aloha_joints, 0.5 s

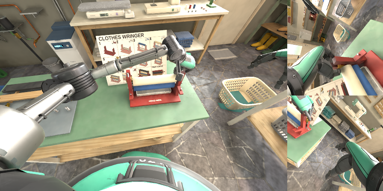R joints 65 94 -58 103 102 -56 -14, 465 -437 252, 0 1 -100, 93 36 0, 96, tips 15 -12 123, 21 106 124, 4 106 125, -13 107 122, -28 104 102. L joints 72 8 -73 80 51 -56 -16, 551 -143 166, 40 7 -91, -22 98 -2, 23, tips 15 -20 124, 15 -71 125, 6 -45 63, -10 -42 56, -22 -42 51. Torso joints 282. Base. Head 6 50. Camera 113 8 546, 57 7 -82, 11 -99 -1
[1.254, 0.148, -1.278, 1.397, 0.888, -0.977, -0.275, 0.24, 0.015, -0.020, 0.124, 0.015, -0.071, 0.125, 0.006, -0.045, 0.063, -0.010, -0.042, 0.056, -0.022, -0.042, 0.051, 1.141, 1.648, -1.014, 1.798, 1.780, -0.974, -0.248, 1.00, 0.015, -0.012, 0.123, 0.021, 0.106, 0.124, 0.004, 0.106, 0.125, -0.013, 0.107, 0.122, -0.028, 0.104, 0.102, 0.282, 0.000, 0.000, 0.000, 0.106, 0.871]

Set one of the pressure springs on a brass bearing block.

[1.366, 0.254, -1.179, 1.548, 1.024, -1.140, -0.267, 0.17, 0.015, -0.024, 0.124, 0.015, -0.069, 0.125, 0.006, -0.044, 0.075, -0.010, -0.040, 0.066, -0.021, -0.039, 0.059, 1.142, 1.648, -1.013, 1.800, 1.777, -0.975, -0.245, 1.00, 0.015, -0.012, 0.123, 0.021, 0.106, 0.124, 0.004, 0.106, 0.125, -0.013, 0.107, 0.122, -0.028, 0.104, 0.102, 0.282, 0.000, 0.000, 0.000, 0.106, 0.871]
